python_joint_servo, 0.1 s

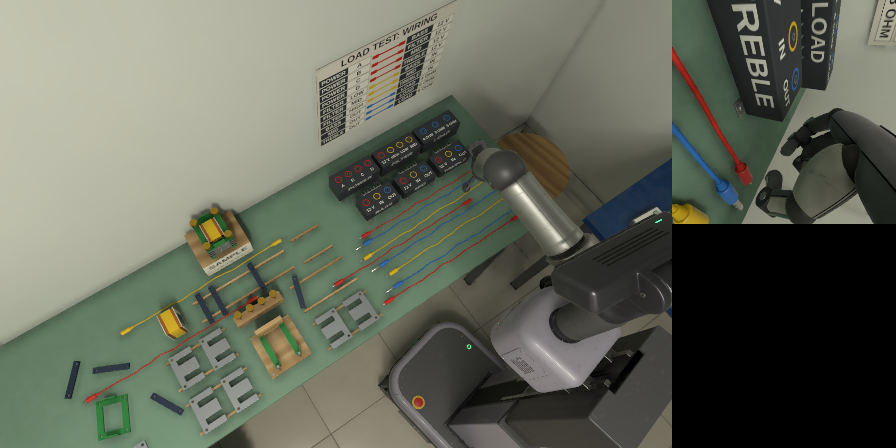R joints 109 2 -28 97 42 24 -41, 469 -454 42, -23 -60 -77, 94 -35 0, 10, tips 14 24 90, 15 56 92, 5 36 63, -8 34 56. Torso joints 797. Base. Camera 232 446 1329, 28 -28 -92, -69 -72 1
arm.servo_j([1.895, 0.039, -0.494, 1.687, 0.733, 0.420, -0.721])
arm.gripper.move(0.010)
arm.move_thumb(0.014, 0.024, 0.090)
arm.move_index(0.015, 0.056, 0.092)
arm.move_middle(0.005, 0.036, 0.063)
arm.move_ring(-0.008, 0.034, 0.056)
torso.move(0.797)
base.move(0.000, 0.000, 0.000)

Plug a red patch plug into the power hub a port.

arm.servo_j([1.812, 0.037, -0.572, 1.568, 0.794, 0.226, -0.799])
arm.move_index(0.014, 0.056, 0.091)
